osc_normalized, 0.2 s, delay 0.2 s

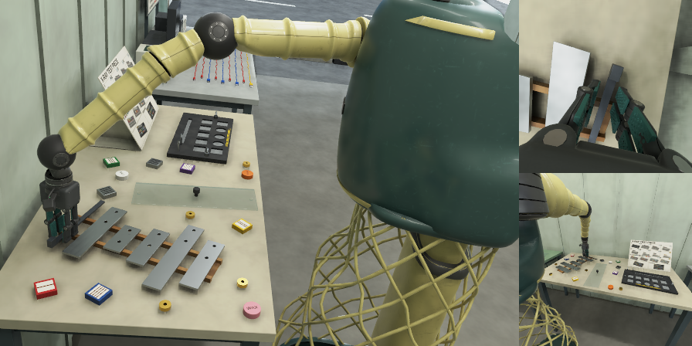R 846 240 33, 0 0 -100, 100 -9 0, 30. Base. Camera 232 1157 835, 12 -87 -48, -97 -20 13

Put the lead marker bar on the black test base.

[0.001, 0.000, 0.015, 0.000, 0.000, 0.000, 1.00, 0.000, 0.000, 0.000]
